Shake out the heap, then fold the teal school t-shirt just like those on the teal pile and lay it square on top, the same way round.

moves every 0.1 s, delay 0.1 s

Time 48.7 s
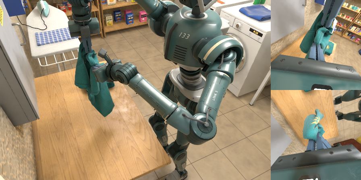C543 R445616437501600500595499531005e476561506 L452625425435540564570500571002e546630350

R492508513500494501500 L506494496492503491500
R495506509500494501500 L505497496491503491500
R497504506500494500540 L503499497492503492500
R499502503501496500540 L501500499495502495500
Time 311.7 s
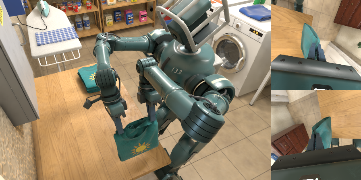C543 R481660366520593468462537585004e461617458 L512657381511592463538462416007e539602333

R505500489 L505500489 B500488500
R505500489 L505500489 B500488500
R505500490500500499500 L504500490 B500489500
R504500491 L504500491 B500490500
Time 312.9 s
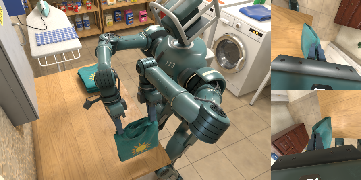C543 R481660366520593468462538585004e464618458 L512657381511592463538462416007e545606337

R500499498
R500500498 L500500499 B500499500
L500500498
hold
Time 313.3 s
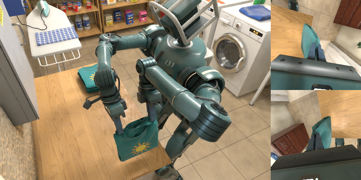C543 R481660365520593468462538584004e464618458 L512657381511592463538462416007e546607337

R500500500
L500500500
hold
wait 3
B500498500
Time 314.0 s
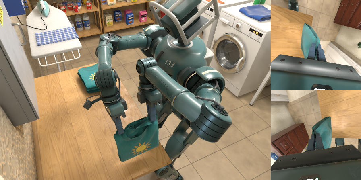C543 R481660366520593468462538585004e464618458 L512657381511592463539462416007e546607337

B500496500
B500493500
B500491500
B500488500
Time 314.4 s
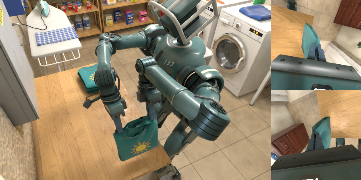C543 R480660368520593468462538585004e463618460 L511657383511592463539462416007e545607339

B500486500
B500483500
B499480500
B499478500
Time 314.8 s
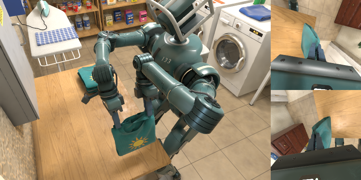C543 R478660374520593468462538585004e460618466 L508657390511592463539462416007e542607346

B500476500
B500475501
B500473501
B499471500
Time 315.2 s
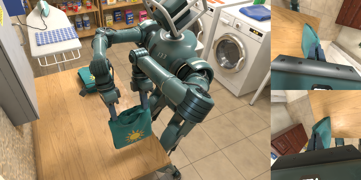C543 R474660383520593468462538584004e457618473 L504657398511592463539462416007e539607353

B499468500
B499466500
B500465500
B500464500
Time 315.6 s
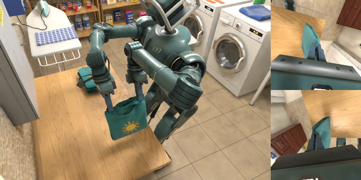C543 R468660397520593468462538584004e450618489 L498657413511592463539462416007e532607369

B500463501
B499462501
B499461500
B499461500
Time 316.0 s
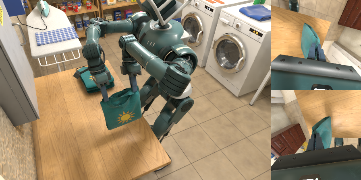C543 R462660412520593468462538584004e444618504 L492657427511592463539462416007e526607383

B500460500
B500459500
B499459500
B499459501
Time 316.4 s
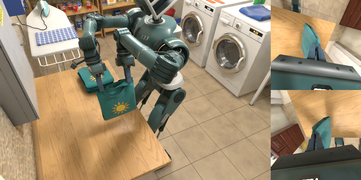C543 R455660426520593468462538584004e439618516 L485657441511592463539462416007e521607395

B499459501
B500459500
B500460500
B499461500
